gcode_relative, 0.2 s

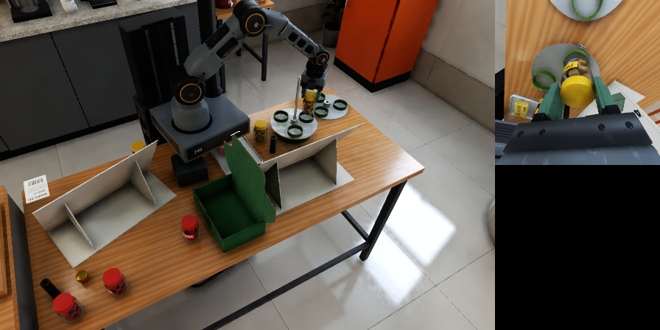R 202 501 974, 0 -1 -100, 85 53 0, 51. Base. Camera 1053 -457 1864, -55 41 -73, 59 81 0

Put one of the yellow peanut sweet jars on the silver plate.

G91 G1 X-1.4 Y-3.3 Z-13.1 A0.0 B0.0 C0.0 S40.9
